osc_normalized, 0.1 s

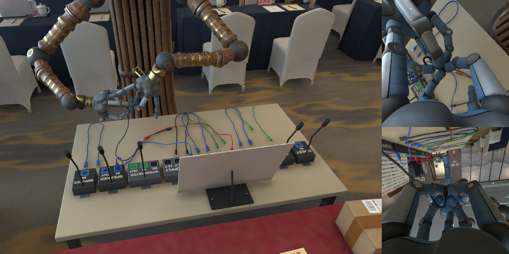R 524 -109 196, 7 99 -13, -59 15 79, 24, tips 0 -24 176, 20 0 175, 0 20 175, -21 0 175. L 523 -91 180, 1 -57 -82, -100 -1 0, 4, tips 0 11 162, 126 0 173, -1 -13 162, -121 0 176. Base. Camera 1773 -47 965, -79 15 -60, 19 98 0

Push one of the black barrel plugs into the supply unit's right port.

[0.000, 0.000, 0.000, 0.000, 0.000, 0.000, 0.65, 0.000, 0.014, 0.004, -0.020, 0.000, 0.002, 0.000, -0.021, 0.002, 0.020, 0.000, 0.002, 0.000, 0.000, 0.000, 0.000, 0.000, 0.000, 1.00, 0.000, 0.000, 0.000, 0.000, 0.000, 0.000, 0.000, 0.000, 0.000, 0.000, 0.000, 0.000, 0.000, 0.000, 0.000]
